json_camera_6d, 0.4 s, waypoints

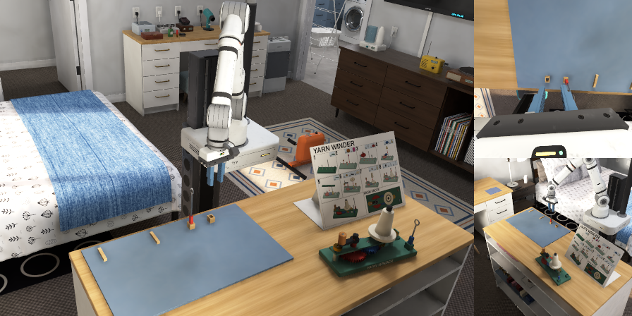R -71 71 1434, -8 88 48, -75 26 -61, 30. Base. Camera 1811, 8 -88 -47
{"arm": {"position": [-0.071, 0.071, 1.434], "rotation": [0.660, 0.404, -0.633, -0.747, 0.264, -0.610], "gripper": 0.030}, "base": [0.000, 0.000, 0.000]}

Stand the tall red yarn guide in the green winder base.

{"arm": {"position": [-0.147, 0.068, 1.440], "rotation": [0.542, 0.430, -0.722, -0.837, 0.199, -0.510], "gripper": 0.030}, "base": [0.000, 0.000, 0.000]}
